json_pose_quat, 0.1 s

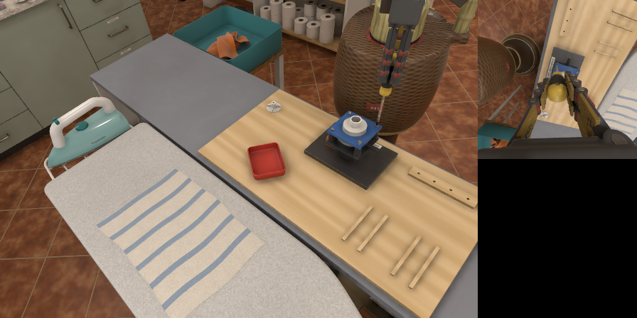R 504 26 287, 0 1 -100, 100 -3 0, 31. Camera 1192 33 747, -56 -35 -75, -41 90 -12
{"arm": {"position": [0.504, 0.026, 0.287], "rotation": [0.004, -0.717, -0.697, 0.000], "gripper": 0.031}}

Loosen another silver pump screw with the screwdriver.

{"arm": {"position": [0.503, 0.026, 0.285], "rotation": [0.004, -0.501, -0.865, 0.002], "gripper": 0.022}}
